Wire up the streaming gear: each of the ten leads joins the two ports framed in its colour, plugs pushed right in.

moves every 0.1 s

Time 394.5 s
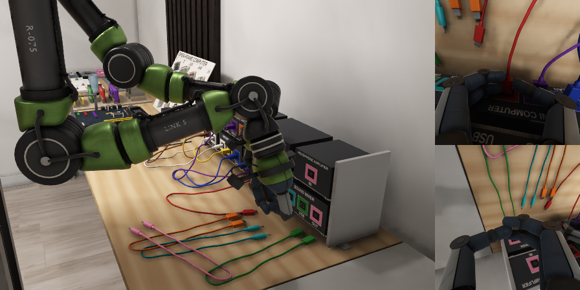C522 R531601417508595531454476586000t500498624i512501629m488502629e434561402 L531618488510599488463515592011t500515627i512489629m488485630e449542493

R493484468 L484478480503503501500i500494501
R495489478i500504502 L478483467505506501500i500499501
Rt500503498i500498498m500497498 L473489457506508501500
Rt500514490i500489492m500489492 L472494453507509501500t500499500i500501500
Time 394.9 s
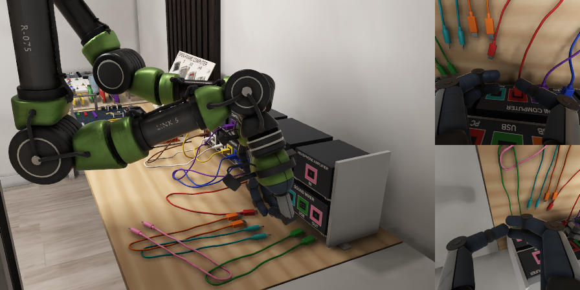C522 R529596406508595531455476586000t500494626i512506631m488506631e433561403 L525611478508599493469510594022t500520630i512481631m488481630e443545489

Rt500521482i500481486m500482486 L473497454506508500500
R499499500m500484488 L477497461505507500500
Rt500512490i500489493m500489493 L481498470504505500500
Rt500508493i500493496m500493496 L487498480
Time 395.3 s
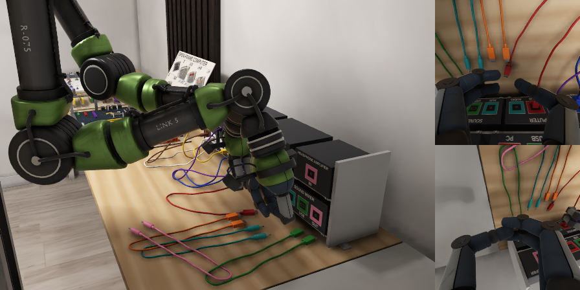C522 R529596406508595531454476586000t500500622i512500627m488500626e433561403 L518610465508600498476503597021t500519630i512481631m488481630e438547483

Rt500505496i500496498m500496498 L493499489
Rt500502499i500499500m500499500
Rt500498501i500502502m500502502
Rt500495503i500504503m500504503
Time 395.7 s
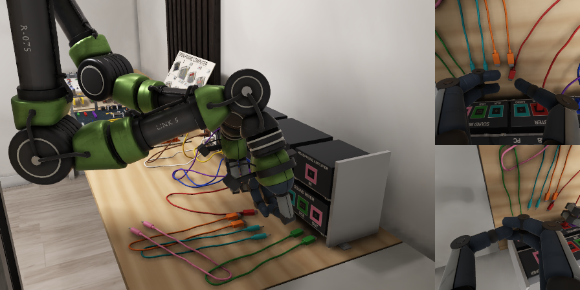C522 R529596406508595530454476586000t500498623i512502628m488502628e433561403 L515610461508600500478502597021t500519630i512481631m488481630e437547481

Rt500494504i500505504m500505504
Ri500505503 B500499500
Rt500496502 B500491500
Rt500503498i500498498m500497498 B500478500
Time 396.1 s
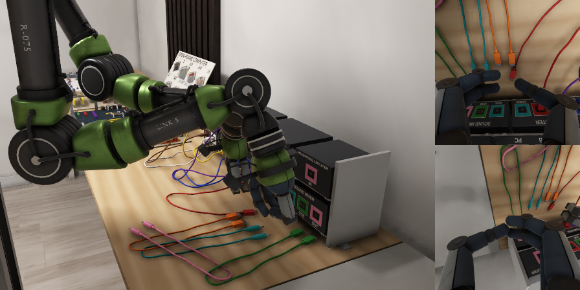C522 R530595405508595530454477586000t500493626i512506631m488506631e433561402 L516610460508600499478503597021t500519630i512481631m488481630e438547480

Rt500514490i500488492m500488492 B500465500
Rt500521482i500481486m500481486 B501457501
L501500495 B501455501
Rt500513489i500489492m500489492 B500461500
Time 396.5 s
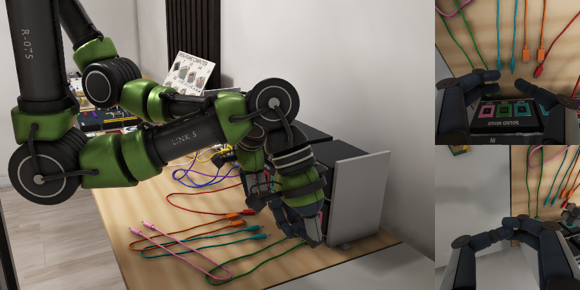C522 R538596387508595531454476586000t500500622i512500627m488500627e441561387 L525610442507600500478502597021t500519630i512481631m488481630e445547465

Rt500508493i500493496m500493496 B500473500
Rt500505496i500496498m500496498
Rt500502499i500499500m500499500
Rt500498501i500502502m500502502
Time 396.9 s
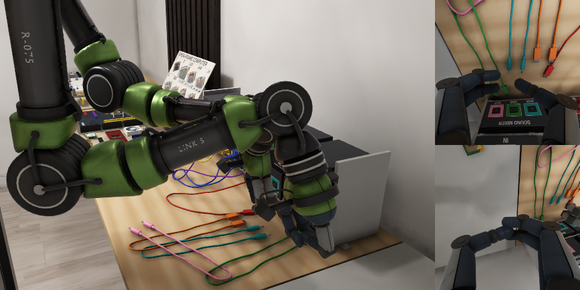C522 R540595384508595530454477586000t500499623i512501628m488501628e443561380 L526610439508600499477502597021t500519630i512481631m488481630e448547459

Rt500495503i500504503m500505503
Rt500494503i500505503m500506503
Rt500494503i500505503
hold
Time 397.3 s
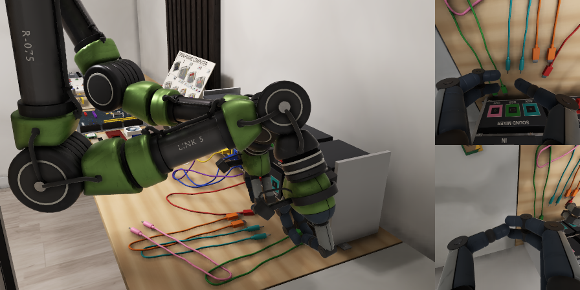C522 R540596384508595531454476586000t500494626i512506631m488506631e444561381 L526610439507600500478502597021t500519630i512481631m488481630e448547459

Rt500503499i500498499m500497499
Rt500514490i500488492m500488492
Rt500522481i500481485m500481486
Rt500518484
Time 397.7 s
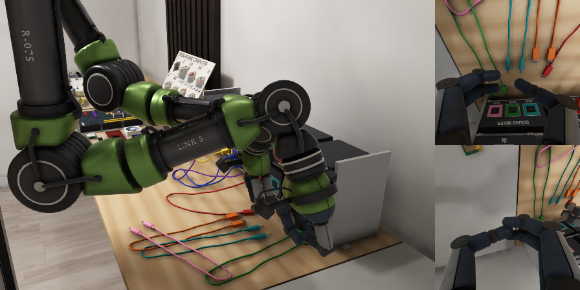C522 R540595384508595530454476586000t500500622i512501627m488501627e444561381 L526610439508600500477502597021t500519630i512481631m488481630e448547459

Rt500512490i500489493m500489493
Rt500508493i500492496m500493496
Rt500505496i500495498m500496498
Rt500501499i500498500m500498500
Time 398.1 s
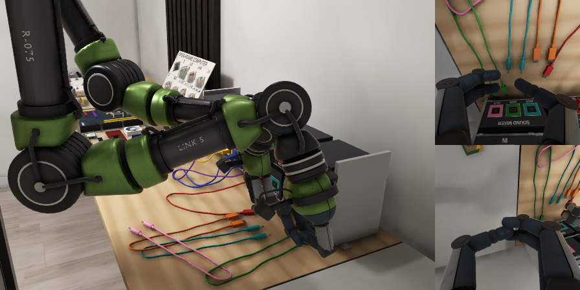C522 R540596384508595531454476586000t500500623i512501627m488501627e444561381 L526610439507600500478502597021t500519630i512481631m488481630e448547459

Rt500498501i500501502m500502502
Rt500495503i500504503m500504503
Rt500494503i500506503m500506503
Ri500505503m500505503 L499502501
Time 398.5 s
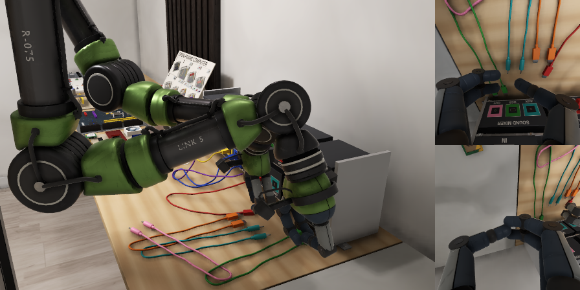C522 R540595384508595530454476586000t500495625i512504630m488505630e444561381 L526610439507600500478502597021t500519630i512481631m488481630e448547459

L500506501
Rt500502499i500498499m500498499 L501513502500499500500
Rt500513491i500489492m500489492 L502520502501497501500
Rt500521482i500482486m500481486 L502527501501496501500
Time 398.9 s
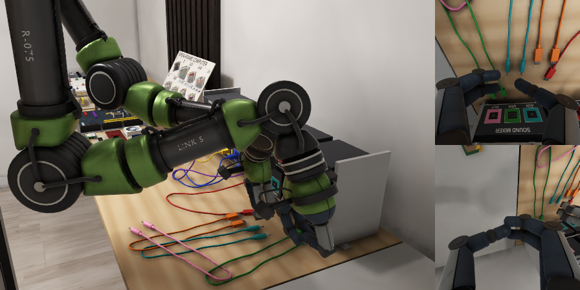C522 R540595384508595530454476586000t500496624i512504630m488504629e444561381 L527614439507600500476502597021t500519630i512481631m488481630e449546459

Rt500519484i500483487m500483487 L501531501501496502500
Rt500513489i500488492m500488492 L500531501501497501500
Rt500509493i500492496m500492496 L499530501
Rt500505496i500495498m500495498 L499527500500499500500
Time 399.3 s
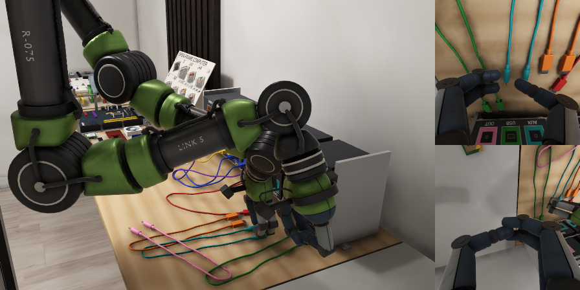C522 R540596384508595530454476586000t500500622i512501627m488501627e444561381 L527626440505600502472500596021t500519630i512481631m488481630e455542456

Rt500502499i500498500m500498500 L499522500
Rt500499501i500501502m500501502 L499517500
Rt500495503i500504503m500504503 L499511501
Rt500494503i500505503m500505503 L498506501
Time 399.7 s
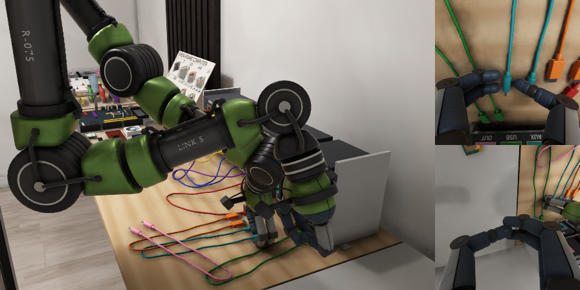C522 R540595384508595530454476586000t500497624i512502629m488502629e444561381 L527632440505600502472500596020t500519629i512481631m488481630e459538454

Rm500505502
Rm500504502 Lt500501501
Rt500502499i500498499m500499499
Rt500513491i500489493m500489493
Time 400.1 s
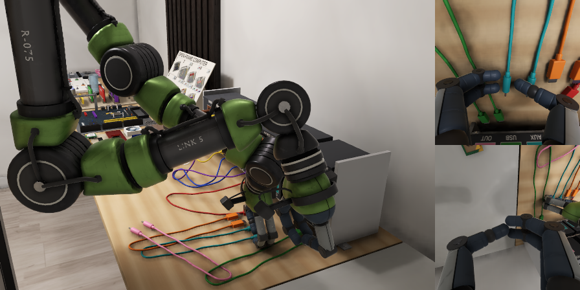C522 R540596384508595530454476586000t500495626i512505630m488505631e444561381 L527632440505600502472500596020t500519628i512482630m488481630e459537454

Rt500521482i500482486m500482486 Lt500502502
Rm500483487 Lt500499502i500503501m500503501
Rt500513489i500488492m500488492 Lt500497501i500505500m500505500
Rt500508494i500492496m500492496 L498502500
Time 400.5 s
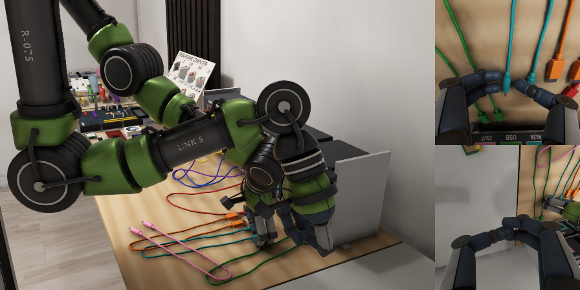C522 R540595384508595530454476586000t500500622i512501627m488501627e444561381 L527632440505600502472500596016t500517629i512485630m488484631e459537454

Rt500505496i500495498m500495498 L498501500t500496501i500505500m500505500
Rt500502499i500498500m500498500 Lt500496501i500505500m500505500
Rt500498501i500501502m500501502 Li500505500m500505500
Rt500495503i500504503m500504503 Lt500496501i500505500m500505500
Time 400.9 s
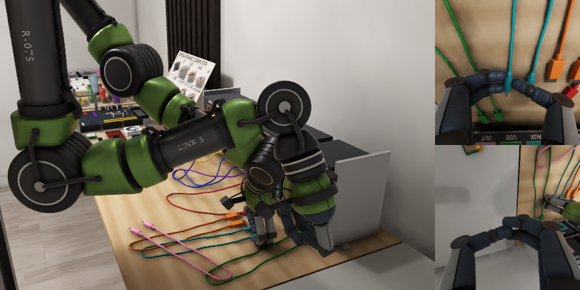C522 R540596384508595530454476586000t500499624i512501628m488501628e444561381 L527632440505600502472500596008t500514629i512489631m488489631e459538454

Rt500494503i500505503m500505503 Lt500499500i500501499m500501499
Rm500505502 Lt500494496i500504497m500504497
Lt500490493i500507495m500507495
Rt500502499i500498499m500498499 Lt500490493i500508495m500508495
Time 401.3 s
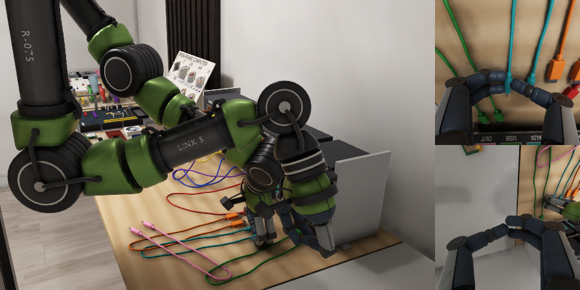C522 R540596384508595530454476586000t500493626i512506631m488506631e444561381 L527632439505600502472500596005t500512627i512490630m488490630e459538454

Rt500513491i500489493m500489493 Li500508496m500508496
Rt500521482i500482486m500482486 Lt500491495
Rt500519483i500483487m500483487 Lt500492496
Rt500513489i500488492m500488492
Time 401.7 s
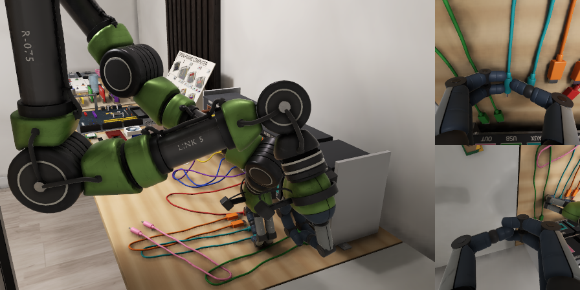C522 R540595384508595530454476586000t500500622i512500627m488500627e444561381 L527632439505600501472500596004t500512627i512490629m488490630e459538454

Rt500508493i500492496m500493496
Rt500505496i500495498m500496498
Rt500502499i500498500m500498500 L499498500
Rt500499501i500501502m500501502 L499493501
Rt500495503i500504503m500504503 L499485500501499496500t500493497
Rt500494503i500506503m500506503 L498476500503499488500t500495498i500505497m500505497
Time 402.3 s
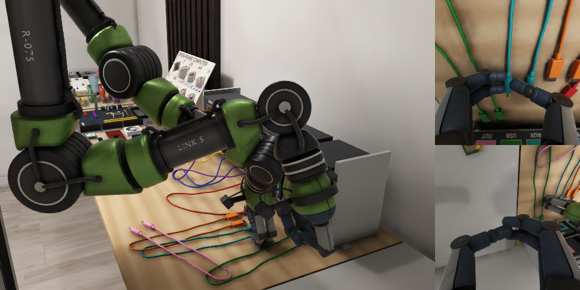C522 R540596384508595530454476586000t500498624i512501629m488502629e444561381 L528630439506600502472500596004t500512627i512490630m488491630e457539455

L497468503504498482500
Rt500495502m500504502 L499463510502496482500t500493497i500506497m500505497
Rt500499500i500500499m500499500 L503464521499495488500t500492495i500507496m500506496
Rt500511492i500490494m500490494 L509475533496494497500t500491495i500508496m500507496
